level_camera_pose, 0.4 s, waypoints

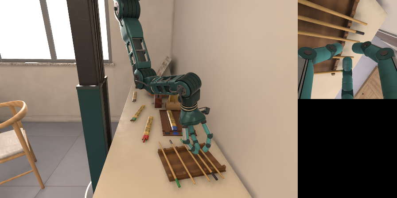R 187 367 474, 25 89 -37, 0 -38 -92, 21, tips 0 -19 152, 16 9 153, -16 9 152. Base. Camera 460, 0 35 94, 100 -1 0
R547592368525589463500462408021t500500500i500500500m500500500 B500500500

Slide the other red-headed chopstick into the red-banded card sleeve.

R555592365537588469535456417021i501501499
